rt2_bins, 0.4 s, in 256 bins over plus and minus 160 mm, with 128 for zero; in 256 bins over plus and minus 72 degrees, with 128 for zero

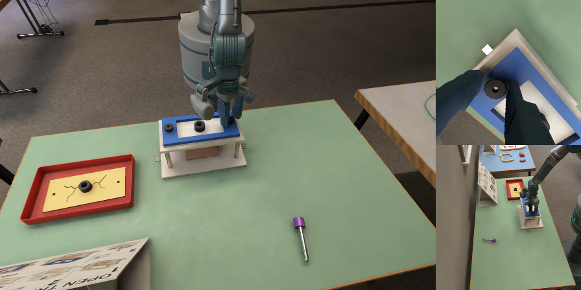R 528 -6 157, 0 0 -100, 62 -79 0, 39. Base. Camera 1069 -74 695, -64 5 -77, 7 100 1

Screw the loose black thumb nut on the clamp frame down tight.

0 132 138 128 128 127 216 146 128 128 128
